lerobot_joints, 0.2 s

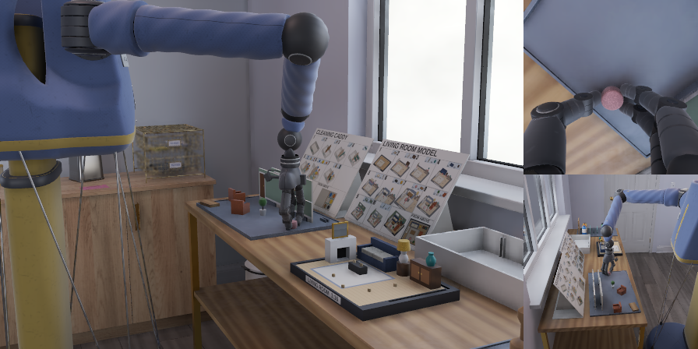R joints 87 30 -117 110 -63 -12 111, 643 -100 30, 1 3 -100, 54 84 3, 26, tips 0 -25 175, 15 24 177, -15 24 177. Torso joints 814. Base. Camera 196 -1858 508, 19 96 -18, 98 -20 -2
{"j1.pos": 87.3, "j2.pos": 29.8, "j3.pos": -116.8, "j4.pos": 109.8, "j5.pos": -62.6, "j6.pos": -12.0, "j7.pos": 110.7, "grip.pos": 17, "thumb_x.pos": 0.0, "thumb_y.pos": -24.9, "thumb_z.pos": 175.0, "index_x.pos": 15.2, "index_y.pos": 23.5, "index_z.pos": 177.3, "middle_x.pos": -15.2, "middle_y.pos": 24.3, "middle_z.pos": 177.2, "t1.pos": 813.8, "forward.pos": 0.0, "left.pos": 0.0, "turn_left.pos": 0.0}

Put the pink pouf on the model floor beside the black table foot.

{"j1.pos": 88.0, "j2.pos": 30.2, "j3.pos": -116.2, "j4.pos": 110.7, "j5.pos": -63.2, "j6.pos": -11.7, "j7.pos": 111.1, "grip.pos": 7, "thumb_x.pos": 0.0, "thumb_y.pos": -13.6, "thumb_z.pos": 171.8, "index_x.pos": 15.2, "index_y.pos": 14.5, "index_z.pos": 175.1, "middle_x.pos": -15.2, "middle_y.pos": 14.8, "middle_z.pos": 174.6, "t1.pos": 813.8, "forward.pos": 0.0, "left.pos": 0.0, "turn_left.pos": 0.0}
